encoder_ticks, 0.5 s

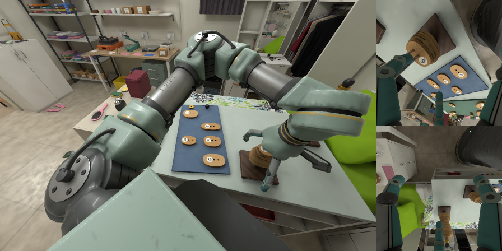R joints 143 44 -117 72 -119 148 56, 465 -370 430, 0 0 -100, 0 100 0, 142, tips 0 -82 147, 71 41 147, -71 41 147. L joints 108 14 -94 119 -127 115 -91, 424 28 188, 29 13 -95, -87 -39 -32, 142, tips 0 112 126, 57 -33 146, -57 -33 146. Torso joints 310. Base. Head 43 45. Camera 85 52 547, 51 48 -71, 68 -73 0
3670,2550,719,2868,696,3727,2681,142,0,-82,147,71,41,147,-71,41,147,3274,2207,983,3396,598,3359,1018,142,0,112,126,57,-33,146,-57,-33,146,310,0,0,2048,2537,2560

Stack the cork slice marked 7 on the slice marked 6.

3669,2550,718,2866,696,3726,2679,142,0,-82,147,71,41,147,-71,41,147,3255,2492,1129,3518,723,3451,1277,142,0,112,126,57,-33,146,-56,-33,146,310,0,0,2048,2537,2560
